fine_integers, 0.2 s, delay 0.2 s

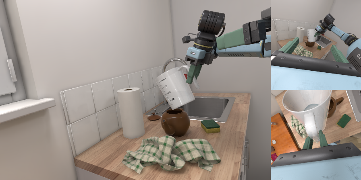R 387 -297 291, 26 -28 -92, -78 -63 -3, 22. L 421 79 412, 0 -100 -7, -100 0 7, 110. Camera 649 359 403, -7 -98 -18, -99 9 -12
38716,-29713,29057,26540,-12785,5493,2171,42096,7871,41231,12927,-12071,11218,11000

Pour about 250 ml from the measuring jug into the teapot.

36119,-29891,25666,25975,-15874,2853,39,42038,7894,41219,12928,-12072,11223,11000
